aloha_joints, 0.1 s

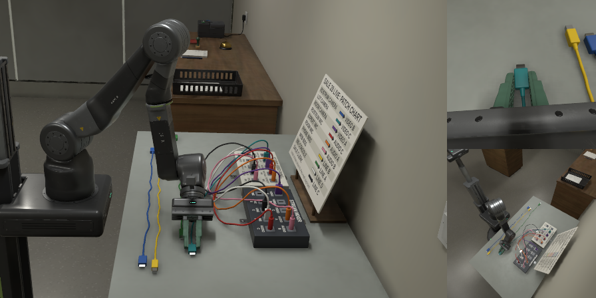R joints 19 51 119 -100 49 -13, 424 -289 877, -1 -79 -62, -100 1 0, 20. Torso joints 475. Base. Camera 369 -1478 1664, 9 91 -39, 100 -8 6
[0.328, 0.885, 2.072, -1.744, 0.862, -0.235, 0.18, 0.475, 0.000, 0.000, 0.000]

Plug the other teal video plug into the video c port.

[0.318, 0.846, 2.075, -1.702, 0.857, -0.282, 0.00, 0.475, 0.000, 0.000, 0.000]
